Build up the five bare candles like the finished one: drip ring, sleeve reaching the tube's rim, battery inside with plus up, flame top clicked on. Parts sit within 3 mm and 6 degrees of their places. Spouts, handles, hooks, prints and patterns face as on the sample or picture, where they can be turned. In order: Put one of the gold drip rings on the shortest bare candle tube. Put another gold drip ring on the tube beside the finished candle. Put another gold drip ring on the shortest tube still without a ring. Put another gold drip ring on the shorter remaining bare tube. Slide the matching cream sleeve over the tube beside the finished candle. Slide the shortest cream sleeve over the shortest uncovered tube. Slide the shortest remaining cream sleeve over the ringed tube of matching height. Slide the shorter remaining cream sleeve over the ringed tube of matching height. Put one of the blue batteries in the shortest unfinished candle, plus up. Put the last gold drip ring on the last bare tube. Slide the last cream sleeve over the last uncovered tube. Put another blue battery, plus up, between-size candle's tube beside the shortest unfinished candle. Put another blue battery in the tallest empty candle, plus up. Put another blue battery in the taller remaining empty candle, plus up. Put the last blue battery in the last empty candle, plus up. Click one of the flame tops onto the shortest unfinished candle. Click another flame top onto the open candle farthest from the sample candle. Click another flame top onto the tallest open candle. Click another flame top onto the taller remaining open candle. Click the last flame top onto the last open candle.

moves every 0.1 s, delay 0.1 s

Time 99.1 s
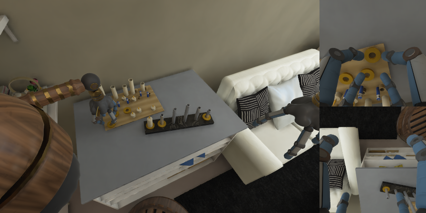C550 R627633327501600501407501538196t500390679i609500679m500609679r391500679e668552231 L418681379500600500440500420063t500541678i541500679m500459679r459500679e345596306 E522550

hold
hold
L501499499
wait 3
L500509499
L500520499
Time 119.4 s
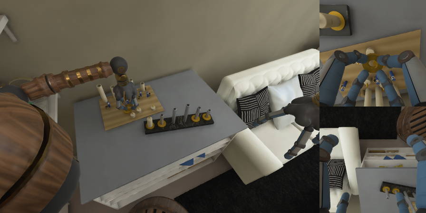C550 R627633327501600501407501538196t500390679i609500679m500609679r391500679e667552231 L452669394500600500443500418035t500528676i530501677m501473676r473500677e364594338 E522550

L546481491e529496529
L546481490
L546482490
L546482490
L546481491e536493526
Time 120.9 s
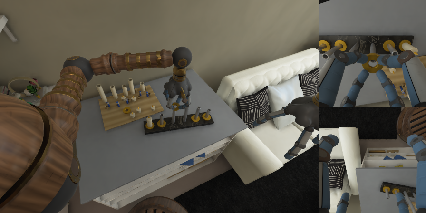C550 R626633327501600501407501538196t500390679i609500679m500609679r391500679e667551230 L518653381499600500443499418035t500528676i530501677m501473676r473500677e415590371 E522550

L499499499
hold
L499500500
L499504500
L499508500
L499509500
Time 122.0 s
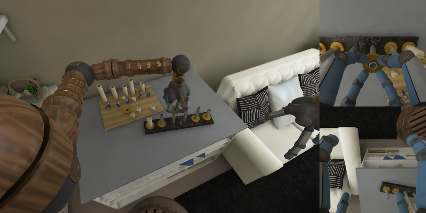C550 R627633327501600501407501538196t500390679i609500679m500609679r391500679e667552231 L518663381500600500443499418035t500528677i530501677m501474676r473500677e415596369 E522550

L499541499
L499540499
L499534499
L499526499
L499517500t500499499i493499497m500499500r506501496e502507498
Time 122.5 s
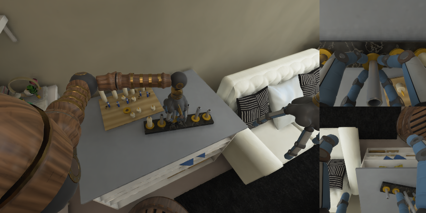C550 R627633327501600501407501538196t500390679i609500679m500609679r391500679e667552230 L518684381499600499442499418028t500527676i530500677m500480673r473499677e416607366 E522550

L500510499t500507501i502500500m500487505r496501500e502502500
L500504500t500512503i509500502m500480507r488501502
Lt500512503i511500502m500483505r487500502
L499499500i508500502r490500502
hold
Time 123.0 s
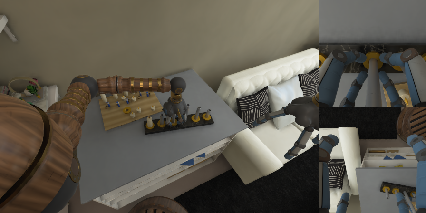C550 R627633327501600501407501538196t500390679i609500679m500609679r391500679e667552231 L518689381501600500442500418053t500537679i536500678m500465678r464500678e415607365 E522550

L499497499i501500500r499500500
L499489499
L499477500
L499463500
L499452499e500477508
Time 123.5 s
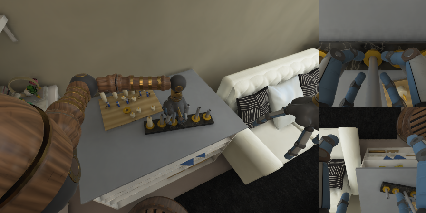C550 R627633327501600501407501538196t500390679i609500679m500609679r391500679e667552230 L518683381500600500442500418060t500540679i540500679m500460679r460500679e415605366 E522550

L498447499e501472509
L497447501t500497500i497500500m500502500r503500500e500472508
L488452508t500494500i495500500m500505500r505500500e494474505
L476459517i495500500
L466473524500499500500t500495500i495500500m500505500r505500500
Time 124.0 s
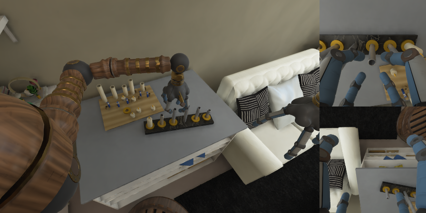C550 R626633327501600501407501538196t500390679i609500679m500609679r391500679e667552231 L515654384500600500442500418053t500536679i537500679m500463679r463500679e410589369 E522550

L459486529500498500500t500497499i496500499m500503499r503500499
L456496532500497500500t500494498i491500497m500508497r509500497e471495489
L455501533500497500500t500499500i499500500m500501500r501500500e473494489
L456503532500497500500t500501501
L457503532500497501500t500503501
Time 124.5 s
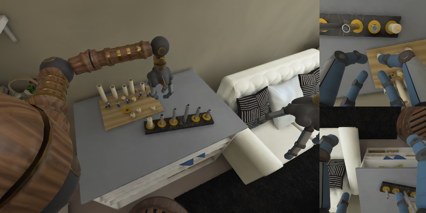C550 R627633327501600501407501538196t500390679i609500679m500609679r391500679e667552230 L495649399500600500446500416041t500530678i529500677m500470677r470500677e396586364 E522550

L457503532500497501500e482499490
L457503531501496500500e484497491
L456503531501496500500e486498492
L456503532501497501500e489499493
L457503532501497501500e492498495
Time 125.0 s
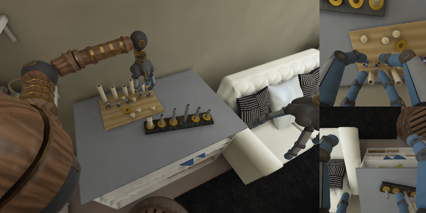C550 R627633327501600501407501538196t500390679i609500679m500609679r391500679e667552230 L468651420500600499452500412046t500533679i532500679m500467678r468500679e384585357 E522550

L458503532501497500500e494499496
L458504531501497500500e496498498
L457506531501497501500e499498500
L459512530501498501500e502502501
L463519528501498500500e505506502
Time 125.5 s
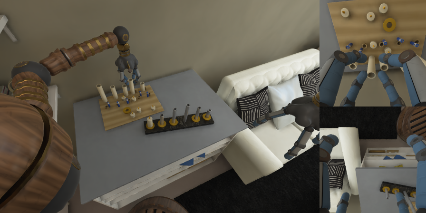C550 R627633327501600501407501538196t500390679i609500679m500609679r391500679e667552230 L447654436500600499456499410046t500533679i532500679m500467678r468500679e381584355 E522550

L471526521
L481529513
L491525506
L498516501
L501507498
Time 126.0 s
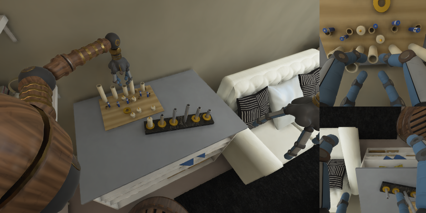C550 R627633327501600501407501538196t500390679i609500679m500609679r391500679e668552230 L433668447501600499458500409046t500533679i532500679m500467678r468500679e383590355 E522550

hold
hold
hold
L500509499500498500500
L500519499500497500500e507508503
